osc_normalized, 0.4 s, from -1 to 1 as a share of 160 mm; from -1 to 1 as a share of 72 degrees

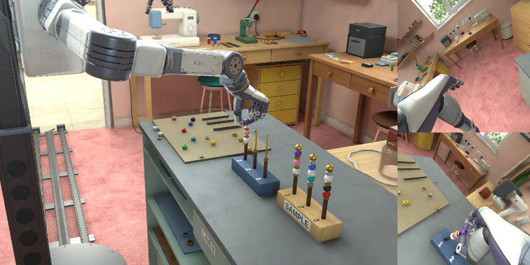R 522 -419 148, 1 0 -100, 96 29 1, 4, tips 18 32 106, 19 60 108, 7 44 64, -10 42 58, -22 41 52. L 500 375 385, 0 0 -100, -96 -29 0, 96, tips 15 12 123, 21 -106 124, 4 -106 125, -13 -107 122, -28 -104 102. Base. Camera -22 -1452 591, 33 87 -37, 93 -36 0

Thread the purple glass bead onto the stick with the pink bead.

[0.000, 0.001, -0.039, 0.000, 0.000, 0.000, 0.95, 0.001, -0.010, 0.005, -0.004, 0.015, 0.007, 0.000, 0.000, 0.000, 0.000, 0.000, 0.000, 0.000, 0.000, 0.000, 0.000, 0.000, 0.000, 0.000, 0.000, 0.000, -1.00, 0.000, 0.000, 0.000, 0.000, 0.000, 0.000, 0.000, 0.000, 0.000, 0.000, 0.000, 0.000, 0.000, 0.000, 0.000, 0.000, 0.000, 0.000]
